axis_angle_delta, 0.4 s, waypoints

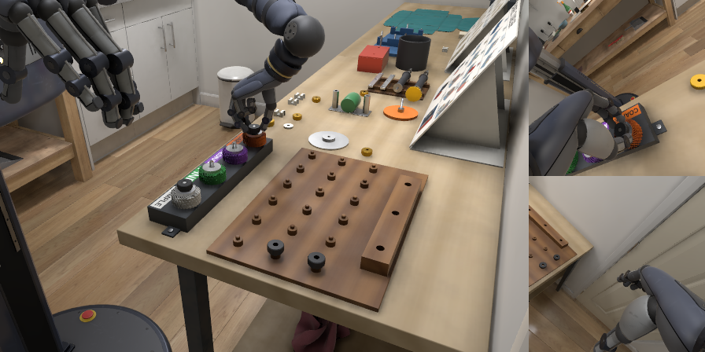R 440 -278 331, 0 0 -100, 100 0 0, 96, tips 15 -12 123, 21 106 124, 4 106 125, -13 107 122, -28 104 102. L 443 247 75, 0 0 -100, 100 -7 0, 20, tips 23 -30 124, 25 -65 125, 4 -64 125, -10 -43 56, -22 -42 51. Base. Camera 703 -587 472, -24 83 -51, 96 27 -1

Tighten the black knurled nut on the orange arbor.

right position: 0.0 0.0 0.0; rotation: -0.37 -0.92 -0.15 0.1
left position: 0.0 0.0 0.1; rotation: -0.01 0.00 1.00 46.6; gripper: 2.4; thumb: 0.0 0.2 0.0; index: 0.0 -0.3 0.0; middle: 0.0 -0.2 0.0; ring: 0.0 0.1 0.0; little: 0.0 0.0 0.0
base: 0.0 0.0 0.0
